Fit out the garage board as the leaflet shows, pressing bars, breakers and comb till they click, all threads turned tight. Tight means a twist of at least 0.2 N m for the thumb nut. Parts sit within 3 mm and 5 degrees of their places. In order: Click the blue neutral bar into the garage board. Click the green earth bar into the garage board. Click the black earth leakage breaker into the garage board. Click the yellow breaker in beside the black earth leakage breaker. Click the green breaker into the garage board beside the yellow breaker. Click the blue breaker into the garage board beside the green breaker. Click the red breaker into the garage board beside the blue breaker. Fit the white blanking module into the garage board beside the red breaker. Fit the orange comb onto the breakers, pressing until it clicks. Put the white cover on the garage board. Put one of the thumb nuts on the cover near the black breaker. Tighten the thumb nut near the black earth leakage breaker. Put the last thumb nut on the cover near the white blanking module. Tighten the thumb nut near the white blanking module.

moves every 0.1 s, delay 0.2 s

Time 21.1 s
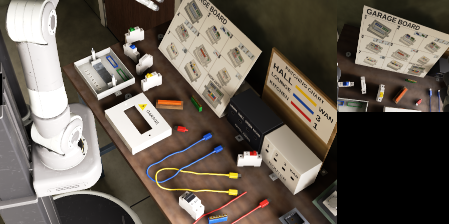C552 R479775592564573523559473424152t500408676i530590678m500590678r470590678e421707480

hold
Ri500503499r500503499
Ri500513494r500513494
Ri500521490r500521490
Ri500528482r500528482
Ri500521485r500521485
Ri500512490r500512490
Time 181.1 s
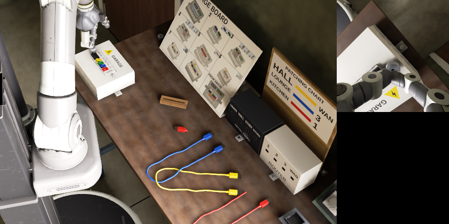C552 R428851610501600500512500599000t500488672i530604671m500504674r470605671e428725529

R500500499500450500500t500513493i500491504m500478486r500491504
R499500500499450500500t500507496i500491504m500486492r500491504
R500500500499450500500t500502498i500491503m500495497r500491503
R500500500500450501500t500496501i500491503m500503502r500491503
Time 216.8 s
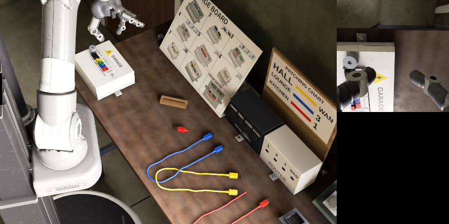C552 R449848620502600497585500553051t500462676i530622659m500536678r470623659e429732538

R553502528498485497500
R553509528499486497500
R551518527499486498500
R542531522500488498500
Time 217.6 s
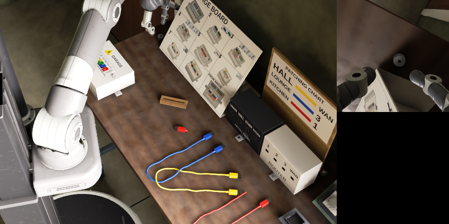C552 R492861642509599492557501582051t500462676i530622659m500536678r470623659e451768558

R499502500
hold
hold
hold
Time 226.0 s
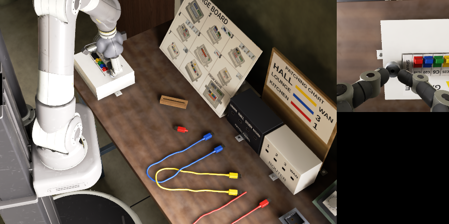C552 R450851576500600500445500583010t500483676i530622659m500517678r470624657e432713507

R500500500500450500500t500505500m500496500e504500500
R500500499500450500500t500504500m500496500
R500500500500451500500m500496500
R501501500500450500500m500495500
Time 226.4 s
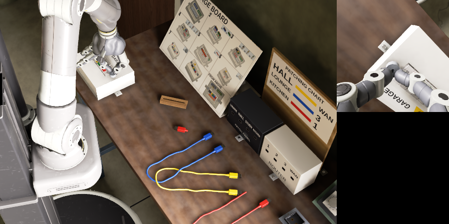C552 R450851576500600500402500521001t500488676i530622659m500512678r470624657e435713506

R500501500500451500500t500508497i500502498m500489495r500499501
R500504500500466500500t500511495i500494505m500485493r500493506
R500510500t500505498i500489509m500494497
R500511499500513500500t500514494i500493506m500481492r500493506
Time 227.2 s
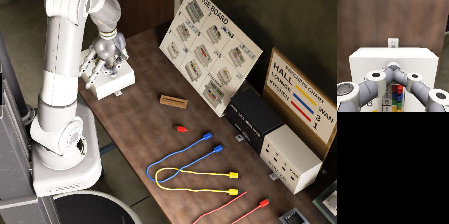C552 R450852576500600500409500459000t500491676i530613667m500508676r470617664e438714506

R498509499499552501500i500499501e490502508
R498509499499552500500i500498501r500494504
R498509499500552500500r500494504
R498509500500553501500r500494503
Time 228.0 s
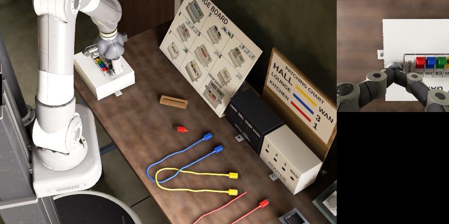C552 R451852575500600500452500588000t500492675i530603673m500507675r470601674e431714508

R498509502500552500500r500497501
R499509503500552500500e490503510
R499509503500552500500r500498501e489503510
R500509503501552500500r500497501e490503509
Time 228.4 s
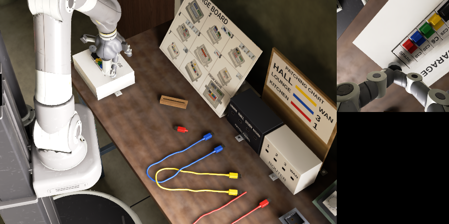C552 R450852575500600500537500593000t500492675i530602674m500507675r470599675e428714509

R500509503501552500500
R501509503500553500500
R501509503500553500500r500499500
R502509502500552499500
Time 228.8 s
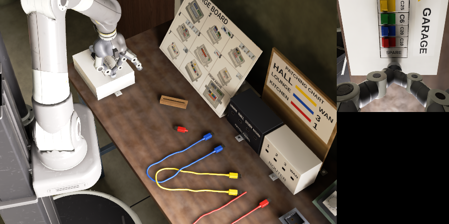C552 R450852575500600500588500548000t500492675i530602674m500507675r470596676e423714511

R502509502500552499500
R502509502500552499500
R503509501500552499500e485506510
R503509501500552499500e484506511
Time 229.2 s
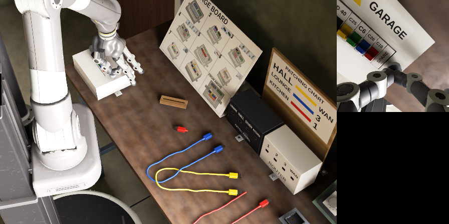C552 R449852575499600500596500471000t500492675i530602674m500507675r470594676e419714512

R503509500500552499500e484506511
R503509499500553500500e483507511
R503509499499552500500e483508511
R502503499499536500500e491504505
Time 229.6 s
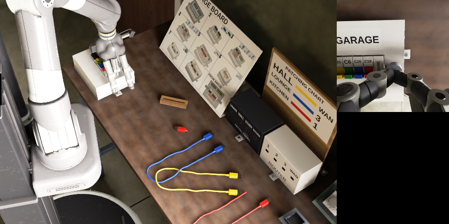C552 R449852576500600501538501407000t500492675i530602674m500507675r470594676e413716514

R502496498499515499500e501497495
R502493498m500447456e505495493
R501495498500502500500
hold
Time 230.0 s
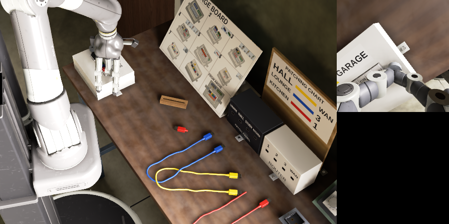C552 R450852576500600500487500401000t500492675i530602674m500507676r470594676e410716514

hold
hold
hold
R500500500500478500500t500538473m500447456
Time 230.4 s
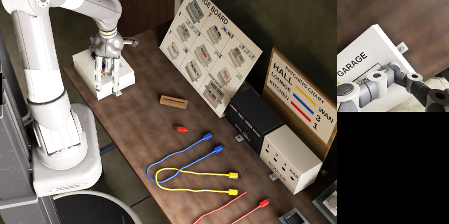C552 R450851576500600500485500401000t500492675i530602674m500508676r470594676e411716513

R500500500500456500500t500534477i500501499m500452463r500493503
R501500500500449500500t500529481i500499501m500458470r500491503
R500500500500449500500t500524485i500497501m500465477r500491503
R500500500500450500500t500518488i500498501m500472483r500491503
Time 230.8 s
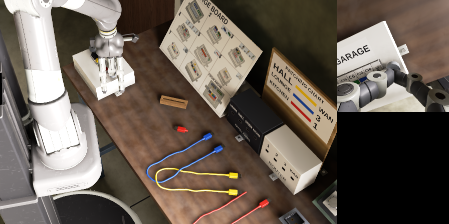C552 R450851576500600500519500402000t500492675i530602674m500508676r470594676e413715512

R500500500500449500500t500513492m500480489r500492503
R500500500500449500500t500507495i500493503m500489494r500492503
R500500500500449501500t500501498i500494503m500498499r500492502
R500501499500450501500t500498500i500501499m500504502r500505498
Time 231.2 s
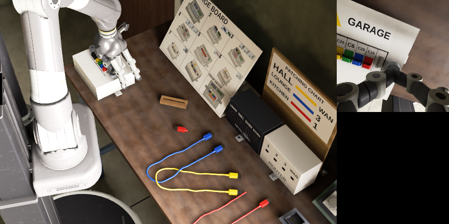C552 R450851576500600500583500445000t500491674i530598676m500507676r470583680e419714511

R500501499500450500500t500498500i500508496r500518494e505499498
R500500500500449500500t500495501i500531479m500506503r500547475
R499500500500449500500t500496501m500503502r500541477
R501500500500449500500t500498501m500500501
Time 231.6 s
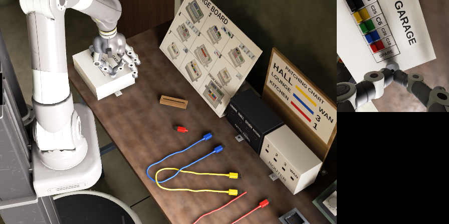C552 R450851576500600500598500520000t500488674i530596677m500510677r470584680e423713510

R500500500500449501500m500497500
R500500500500449501500m500496500
R500501500500450500500t500499501m500496500
R500500499500450500500t500513494i500499501m500478488r500497502
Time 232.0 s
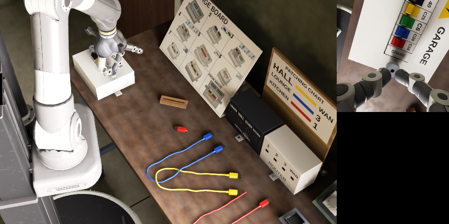C552 R450851576500600500554500584004t500485675i530624658m500512679r470624658e426713509

R500500499500449500500t500529484i500495504m500457470r500493506
R501500500500450500500t500539473i500491507m500448452r500493506e504500499
R500501500500450500500t500533478i500492507m500455462r500492506
R500501500500449500500t500526483i500492506m500461470r500492506
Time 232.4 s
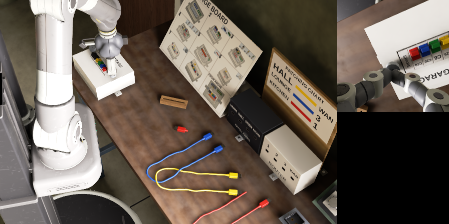C552 R450851576500600500478500598000t500488674i530623659m500505676r470621660e430713507

R501500499500449500500t500520487i500492506m500468477r500492506
R500500500500449500500t500515491i500492505m500475484r500492505
R499500500500450500500t500494502i500512490m500507503r500512490
R500500500500450500500t500493502m500507504
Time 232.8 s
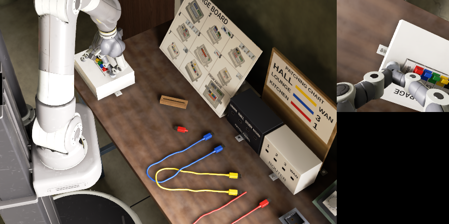C552 R450851576500600500415500553000t500489673i530613667m500505675r470612667e433713507

R501500500500449500500t500493502m500507504e505501499
R500501500500449500500t500496501m500503502
R499502500500453500500t500498501m500500501
R500506500500472500500t500496501m500498500
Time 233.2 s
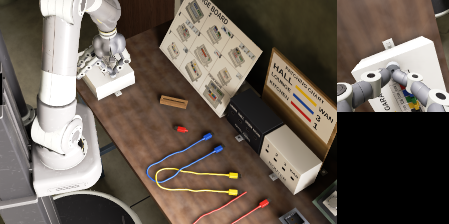C552 R450851576500600500401500487002t500484674i530621660m500509678r470621660e436713506

R501511499500495500500t500510495i500497503m500478488r500497503
R502512499500521500500t500527485i500493506m500458470r500495504
R503510501500542500500t500538476m500447455r500493506
R501506500500551500500i500492506m500455461r500492506
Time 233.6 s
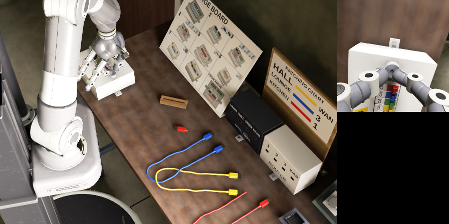C552 R449852575500600500421500438003t500481675i530624657m500508676r470624657e438714506

R501506499500552500500t500534479i500492506m500455462r500492506
R501505499499552500500i500492506r500492506e490501507
R500505499499553500500i500492505m500454463r500492505e489501507
R500505499500553500500i500492505r500492505e492501506
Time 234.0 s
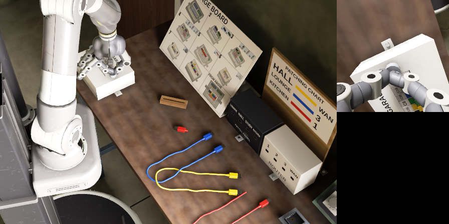C552 R450853576500600501400500494000t500486672i530617664m500501672r470617663e435714508

R500505499500552501500t500534480i500492505r500492505e493501505
R499505499500552501500i500492505r500492505
R499505499500552500500i500492504r500492505
R499505499500552500500r500492504
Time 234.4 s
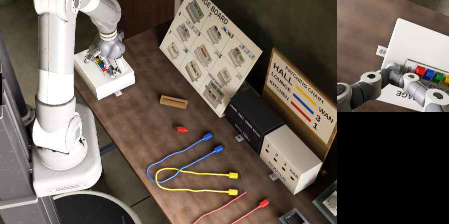C552 R450853576500600500432500574000t500486672i530606671m500501672r470606670e431714509

R499506499500552501500i500496502r500494503
R499506500500552501500i500496502
R499505500500553500500r500497501
R499505500500552500500e488502507
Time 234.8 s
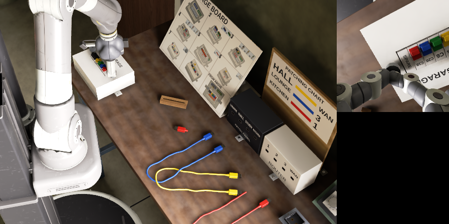C552 R450853576500600500505500600000t500485672i530598675m500501672r470597675e428714510

R499506501500552500500
R499505501500552500500
R499505501500552500500
R499505502500553499500
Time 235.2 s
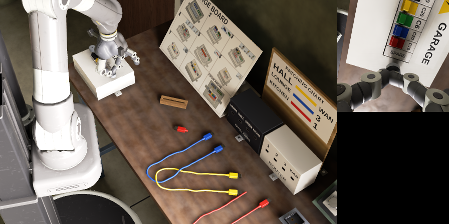C552 R450853575500600500575500567000t500485672i530595676m500501672r470594676e423714512

R499505502500552499500
R500505502500552500500
R500506501500552500500e485505508
R500505501500552499500
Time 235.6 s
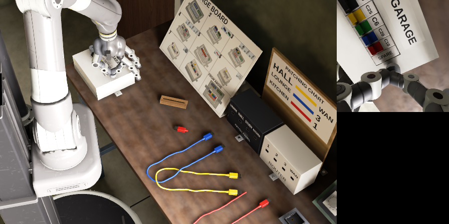C552 R450853575500600500600500504000t500486672i530595676m500501672r470594676e419715513

R500505501500552499500
R501506501500553499500m500454462
R501505501500552500500
R501505501499548500500
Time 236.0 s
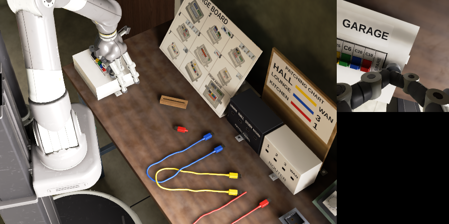C552 R450853575499600500566501425000t500486672i530595676m500501672r470594676e413716514

R501505501499544500500
R501501500500533499500e491503503
R501494500500515499500e502496494
R501490500e507495491
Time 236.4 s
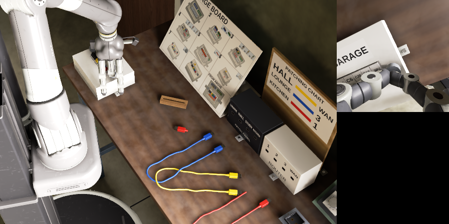C552 R450853576499600500507500400000t500486672i530595676m500501672r470594676e407718517

R501493500500501500500e504497495
hold
hold
hold
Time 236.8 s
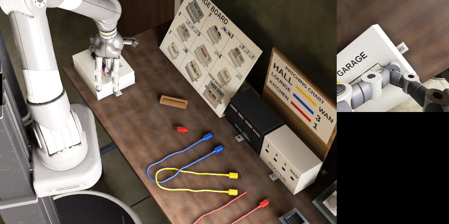C552 R450851576500600500486500401000t500486672i530595676m500501673r470594676e409716514

R500500499500478500500
R500500500500456500500
R500500500500450500500t500529483i500494502m500459468r500493503
R500500500500450500500t500524487i500491503m500465475r500491503
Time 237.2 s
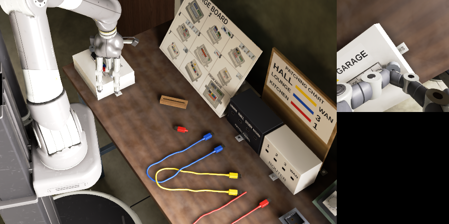C552 R450851576500600500490500400000t500486672i530595676m500501673r470594676e410716514

R500500500500449500500t500519490i500491504m500472481r500491503
R500500500500449500500t500513493i500491503m500479487r500491503
R500500499500449500500t500508496i500491503m500487493r500491503
R500500500500449500500t500502498m500495497r500492503
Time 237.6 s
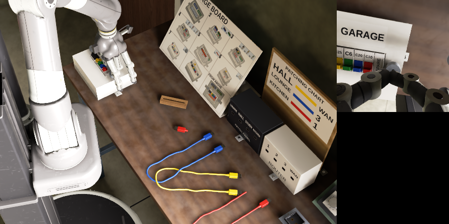C552 R450851576500600500571500429000t500485673i530588679m500501673r470587679e416714512

R500500500500449500500t500497500i500493502m500504502r500493502
R500500500500450500500t500493501i500505498m500510504r500506498
R500500499500450501500i500517494m500509504r500518494e506500499
R500501499500449501500t500503499i500524490m500496498r500525490
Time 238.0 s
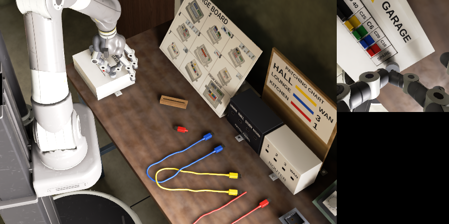C552 R450851576500600500600500491000t500483673i530580682m500502673r470578682e421714510

R500501500500449500500t500522490i500522490m500469480r500522490
R500500500500450500500t500536480i500511495m500451460r500511495
R500500500500450500500t500534479i500501500m500457461r500501500
R500500500500449500500t500528484i500491504m500463470r500491504
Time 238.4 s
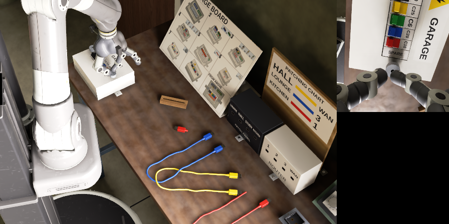C552 R450851576500600500570500572000t500483672i530599674m500502673r470599674e424713509

R500500500500449500500t500522488i500491504m500469477r500491504
R501500500500449500500t500516491i500491504m500475483r500491504
R500500500500450500500t500511494i500491504m500482489r500491504
R500500500500450500500t500505497i500491504m500490494r500491504
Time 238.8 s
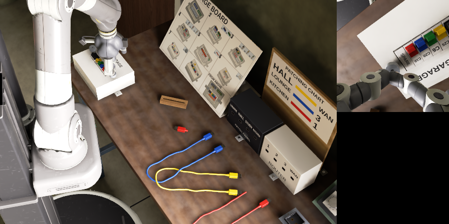C552 R450851576500600500508500600000t500485671i530598674m500501672r470598675e428713508

R500500499500449500500t500500499i500491503m500498499r500491503e504500499
R500500499500449500500t500494501i500491503m500507503r500491503
R500501500500449500500t500491503i500499500m500511505r500499500
R501501500500450500500i500511496r500512496
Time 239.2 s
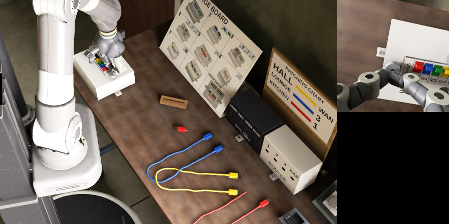C552 R450851576500600500428500569000t500483671i530587679m500502672r470587679e431713507

R500500500500450500500t500511496i500520492m500484491r500520492
R500500500500449500500t500530485i500518492m500459470r500518492
R500500500500449500500t500539477i500508496m500449456r500507496
R500501500500453500500t500531482i500496502m500462468r500496502e504501499
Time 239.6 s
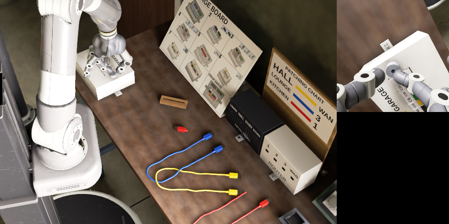C552 R450851576500600500400500497008t500477673i530593677m500509675r470594677e434713507

R500506500500471500500t500524486i500491504m500468475r500491504
R500511500500494500500t500519490i500491504m500474482r500491504
R500509500500521500500t500513493i500491504m500481488r500491504
R500503500500542500500t500507496i500491504m500488494r500491503
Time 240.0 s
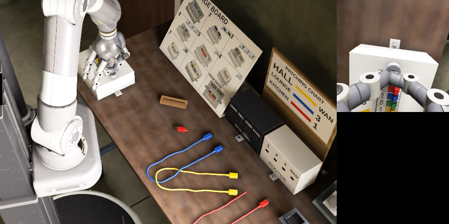C552 R450853576500600500422500437000t500484670i530598675m500500671r470598675e437714507

R500503499500551500500t500521488i500494502m500471479r500495502
R500503499500553500500t500531481i500501500m500460466r500501500
R500503498500552500500t500532482i500505498m500459467r500505498
R500503498500552500500t500533482r500505498e490500505
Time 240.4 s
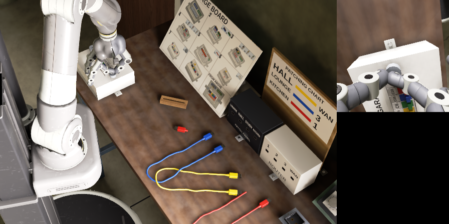C552 R450854576500600500401500484000t500483670i530588679m500500670r470587679e435714508

R500503498500552501500i500504498m500458467r500504498
R499503498500552501500t500533482
R499503499499552501500
R498503499499552500500t500534481m500457466
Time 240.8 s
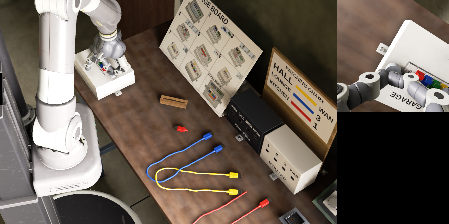C552 R450854576500600501419500559000t500484670i530592677m500500670r470593677e431714509

R498504499500552500500t500534481
R498504500500552500500i500501500m500456466r500501500e489501505
R498504500500552501500e488502506
R498504501500552500500t500535481m500456465
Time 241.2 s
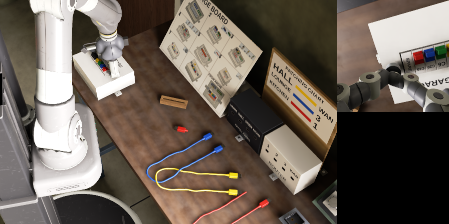C552 R451854576500600500486500599000t500484671i530594677m500500671r470594677e428714510

R498504501500552500500
R498504501501552500500t500536480m500456464
R499504502501552500500
R499505502500552500500
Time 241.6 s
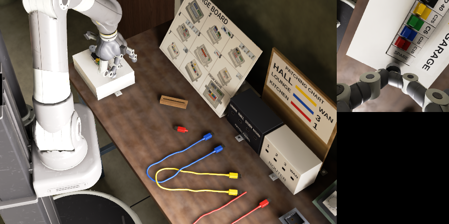C552 R450854575500600499560500580000t500484672i530595677m500500671r470595676e424714512

R500505502500552500500
R500505502500551500500e486504507
R500505502500551499500e484504508
R500505502500552499500e485504508
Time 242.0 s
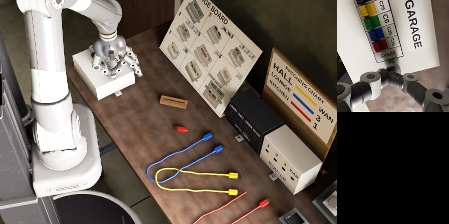C552 R450854575499600500599501513000t500484672i530595677m500500672r470595676e420715513

R501505501500552499500e485505508
R501505501500552500500e484506508
R501505501500552500500
R501505501500551499500
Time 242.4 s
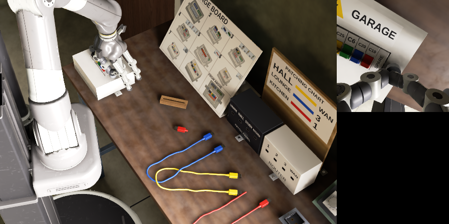C552 R450854575500600500579500439000t500485672i530595677m500500672r470595676e413716515

R501505501499548499500
R501505500499544500500e492504507
R502501500500533500500e503499499
R502493499500515500500e509494491
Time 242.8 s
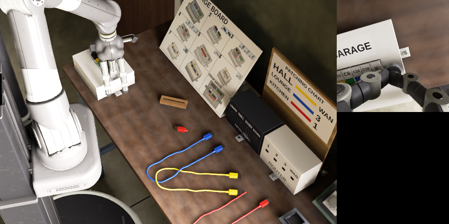C552 R450854576500600500515500401000t500485672i530595677m500500672r470595676e406718517

R501490499e508494490
R500493500m500454462e504496495
Re501499499
hold
